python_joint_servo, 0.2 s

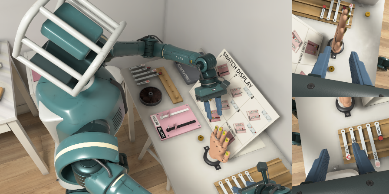R joints 86 46 -102 65 -52 74 -92, 535 -251 973, -12 52 -84, 98 22 0, 44. L joints 59 29 -55 96 -103 76 -22, 506 27 1034, 14 -57 -81, -97 -23 -1, 35. Torso joints 468. Base. Camera 147 -567 1930, 9 62 -78, 99 -14 0
right.servo_j([1.505, 0.799, -1.787, 1.141, -0.914, 1.294, -1.610])
right.gripper.move(0.044)
left.servo_j([1.035, 0.512, -0.963, 1.683, -1.799, 1.325, -0.379])
left.gripper.move(0.035)
torso.move(0.468)
base.move(0.000, 0.000, 0.000)

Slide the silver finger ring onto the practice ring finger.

left.servo_j([1.053, 0.603, -0.915, 1.841, -1.740, 1.388, -0.295])
left.gripper.move(0.059)
